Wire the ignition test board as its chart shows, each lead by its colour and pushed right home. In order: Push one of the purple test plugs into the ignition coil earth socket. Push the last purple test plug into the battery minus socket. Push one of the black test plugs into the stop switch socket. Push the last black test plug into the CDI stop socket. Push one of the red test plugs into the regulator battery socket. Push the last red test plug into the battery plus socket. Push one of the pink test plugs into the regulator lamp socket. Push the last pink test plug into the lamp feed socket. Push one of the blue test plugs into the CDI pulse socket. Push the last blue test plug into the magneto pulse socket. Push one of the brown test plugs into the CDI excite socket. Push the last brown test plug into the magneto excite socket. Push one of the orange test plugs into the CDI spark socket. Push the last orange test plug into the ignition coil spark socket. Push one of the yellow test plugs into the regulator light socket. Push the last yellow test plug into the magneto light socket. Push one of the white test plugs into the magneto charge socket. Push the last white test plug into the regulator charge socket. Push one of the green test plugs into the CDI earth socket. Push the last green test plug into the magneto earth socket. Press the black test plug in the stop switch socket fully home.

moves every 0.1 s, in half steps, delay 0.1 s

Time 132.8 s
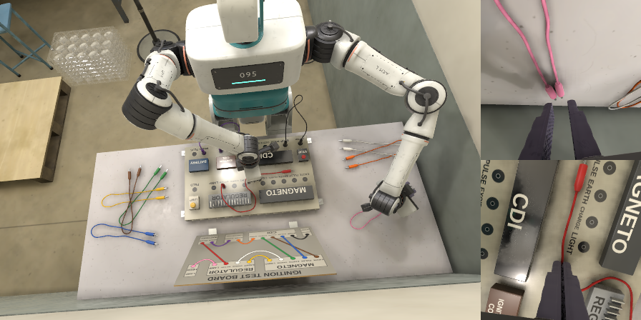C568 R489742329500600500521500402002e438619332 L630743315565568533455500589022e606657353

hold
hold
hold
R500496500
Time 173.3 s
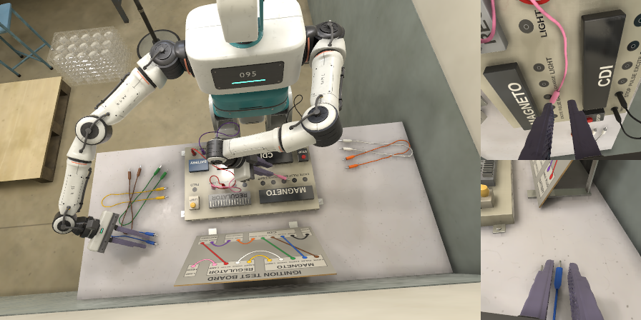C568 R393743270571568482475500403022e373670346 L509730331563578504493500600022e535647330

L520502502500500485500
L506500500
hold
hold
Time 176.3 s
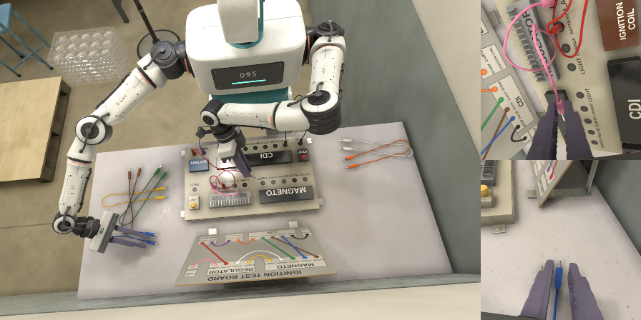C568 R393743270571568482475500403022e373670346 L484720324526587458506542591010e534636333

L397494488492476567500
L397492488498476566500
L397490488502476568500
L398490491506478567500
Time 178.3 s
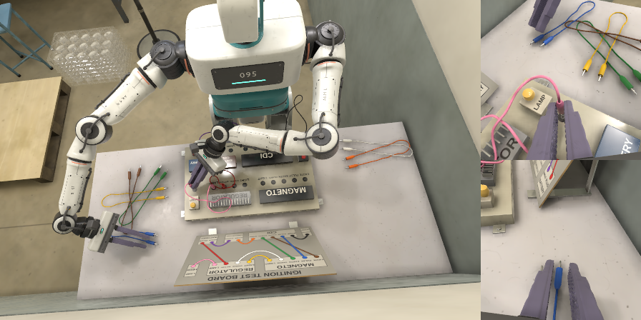C568 R393743270571568482475500403022e373670346 L434734319447573457436499577010e541669330

L500512500
L500512500
L500514500
L502520501501500498500
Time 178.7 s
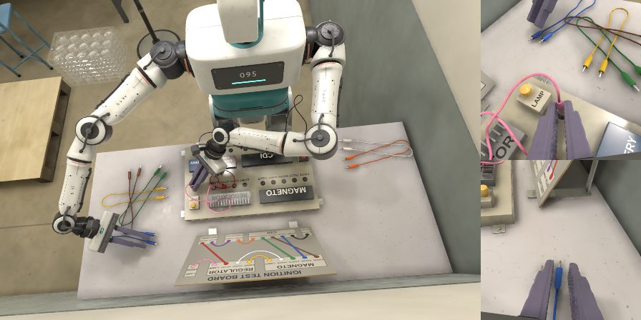C568 R393743270571568482475500403022e373670346 L434738319447573457436499577010e540671330

L503530503503500497500
L505542504506500495500
L506546506506500494500
L507542504
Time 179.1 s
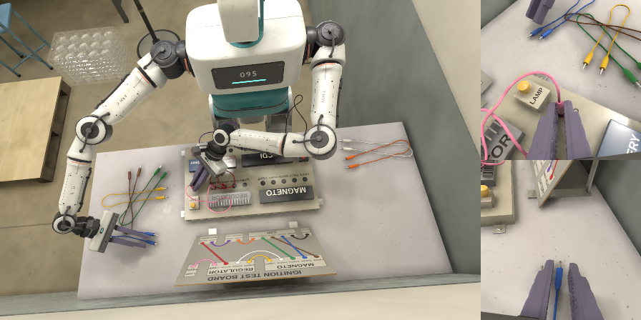C568 R393743270571568482475500403022e373670346 L434741319447573456436499577010e540674330

L505538504e491500501
hold
L503536503
L503526503506500494500
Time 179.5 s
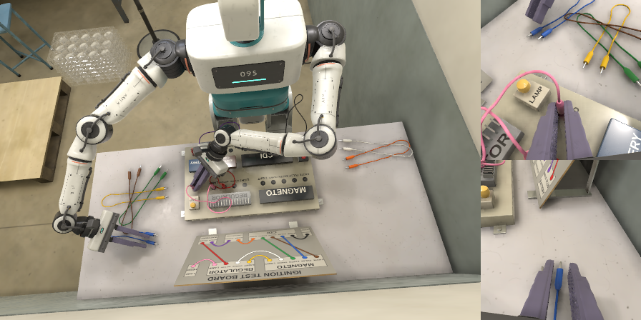C568 R393743270571568482475500403022e373670346 L434741319446572456436499577010e540674331

L502516501506500495500
L500514500
L500512500503500497500
hold
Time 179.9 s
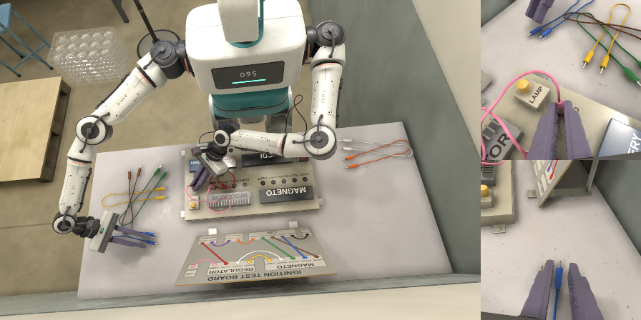C568 R393743270571568482475500403022e373670346 L434741319447573456436499577010e540674330

hold
R500502500500500500496
hold
R499504497
R497516497
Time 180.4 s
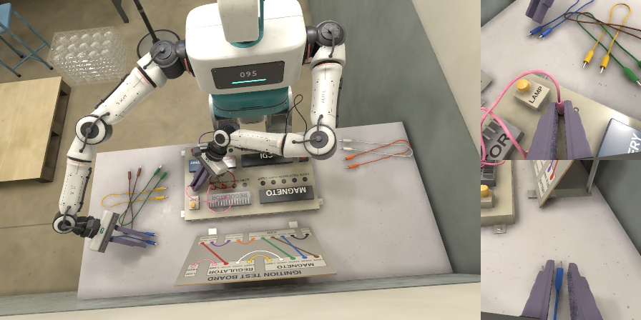C568 R393743270571568482475500403018e373670346 L434741319447573456436499577010e540673330

R496532499502500501500
R498536499
R499532497
R500518500
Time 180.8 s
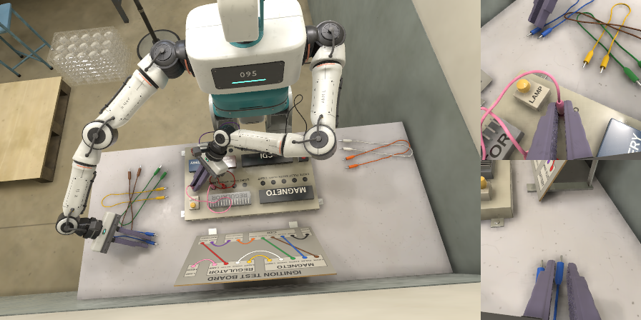C568 R393748270571568482475500403018e377674344 L434741319447573456436499577010e540673330

R500508500
hold
R498502499500500500482
hold
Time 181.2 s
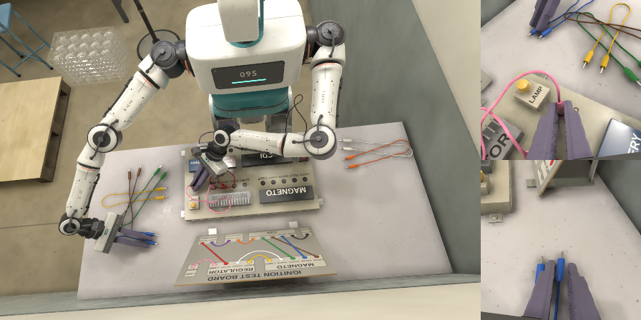C568 R393751270571568482475500403018e379676343 L434741319447573456436499577010e540673330

hold
hold
hold
hold
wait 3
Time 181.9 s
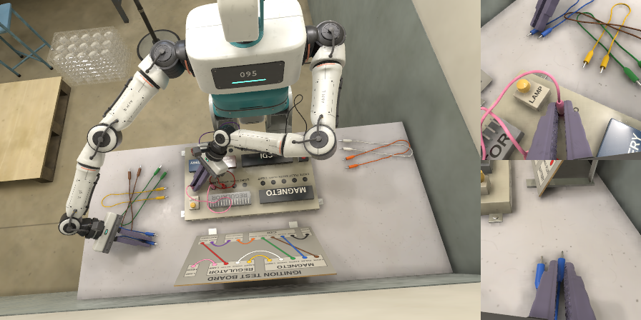C568 R393750270571568482475500403010e378676343 L434741319447573456436499577010e540674330

hold
hold
hold
R499502497
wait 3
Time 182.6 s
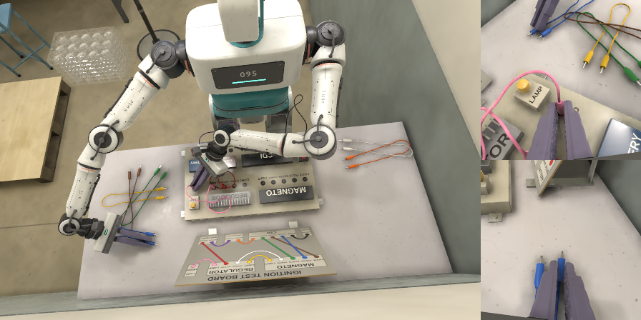C568 R393750270571568482475500403010e379677343 L434741319447572456436499577010e540674330

L500512500503500497511
hold
hold
L500512500
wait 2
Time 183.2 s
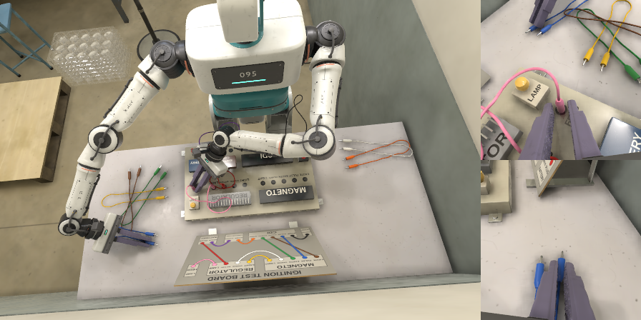C568 R392750270571568482475500403010e379677343 L434743319448574457436499577021e540674331

R500492500 L505492504
R500474500 L510478507
R498448508496498501500 L520458510500502500500
R497422522492496499500 L528438511500504500500
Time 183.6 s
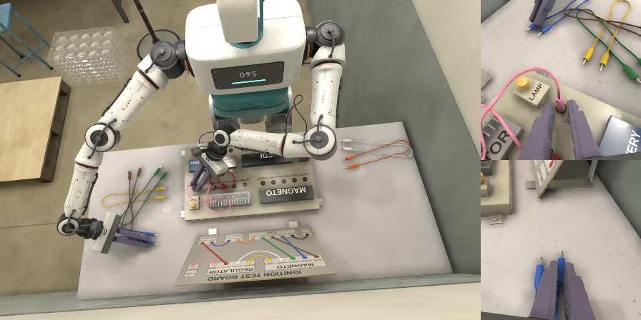C568 R392748270571568482475500403010e377674344 L435741320448574457436499577021e541673330

R494404538485494500500 L537424510500506500500e541440490
R493388550479490500500 L548414507501508498500
R493378556473488498500 L563414505501512498540
R493372556467484498500 L582430505503518497540
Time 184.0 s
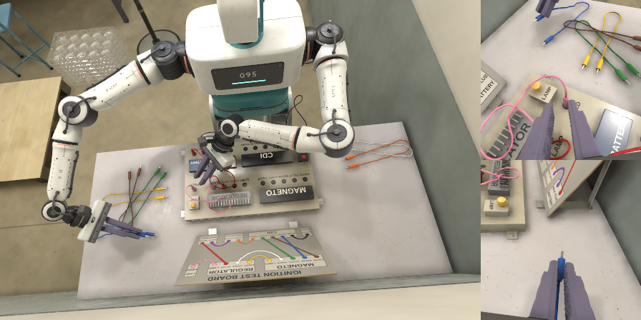C568 R391728277571567478479489403010e361660361 L443725322446574460439499580021e550661328

R493372555458482499500 L596448507503522497540e621450523
R490370551449480503500 L604458508501524498540e632450540
R489370549444480505500 L606462508501524498540
R489370547443480507500 L609466507503524499540
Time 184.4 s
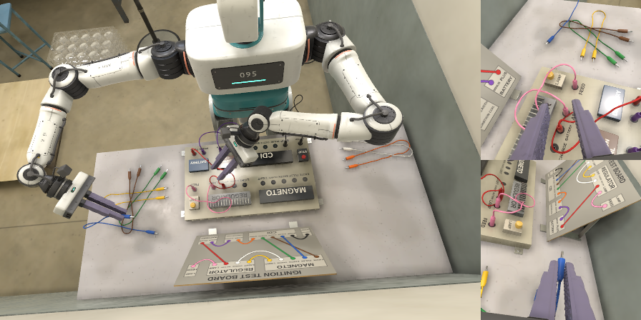C568 R389700288573559466491459409010e353657385 L463712324442575469452500588045e576649333

R487370546443482509500e499524569 L609470507503524499540
R487368546440484510500e501530557 L611474508503526499540
R487368546439486512500e503528545 L611478508501526498522
R487370546441488515500e504526533 L613482508500524500500
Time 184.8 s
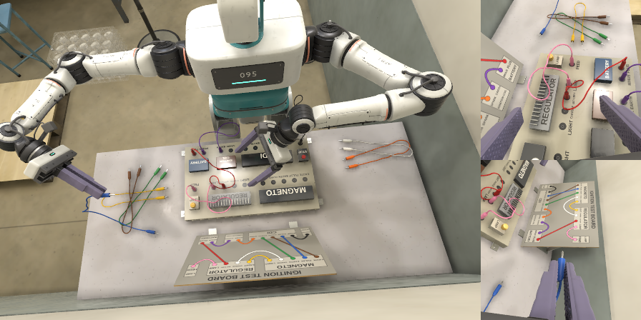C568 R386671299574546452506424436010e352662401 L487704325438576480469499595124e603645351

R487370546442490517500 L615488509502526501500
R485368548441494519500 L615496507502526501500
R485370548443496520500 L615500507501526503500
R485370548443496522500 L617502508501526503500
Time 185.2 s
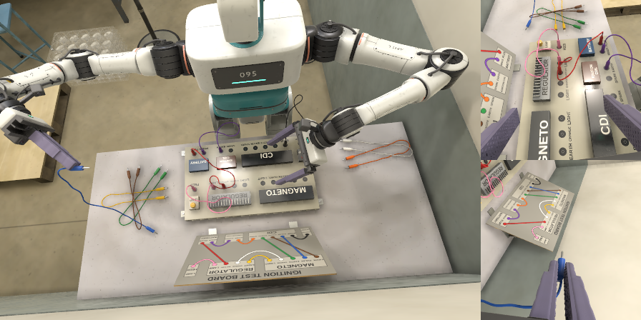C568 R383642309572532439522405476010e353667407 L511701327434575492487499599125e619651372

R489376543447498521500e498498480 L617502508501524503500
R494394534457500518500 L617502508501524504500
R500410525466502514500 L615502509499524504500
R514426517477502512500 L606502508499524502500
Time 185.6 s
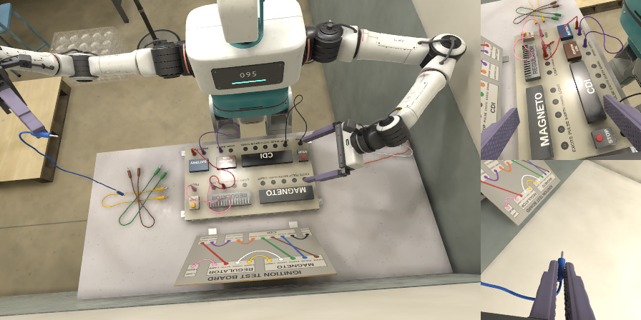C568 R380616319569518430537408513010e352666404 L536701329431573504506499600125e625656388

R525462512486498510500 L592502506501520503500
R531532508491492514500 L568504503501514503500
R532590510492488518500 L543504503502508501500
R536618513493486521500e514560555 L520502502
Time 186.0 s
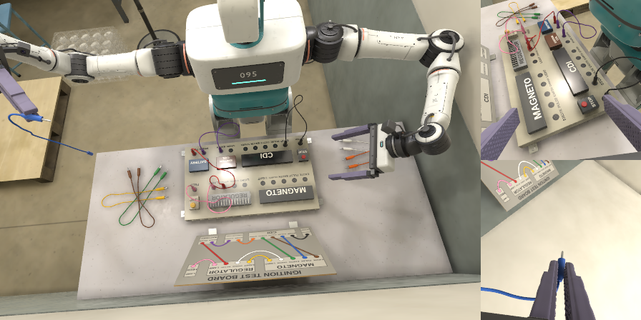C568 R385610322569517429546415525010e352665403 L556701330431571514520500598125e626657392

R548624515492482525500e517558545 L506502500500502500500
R564616518493478529500e516546535
R577600522492474533500e513534525
R587584523489472534500e508520513
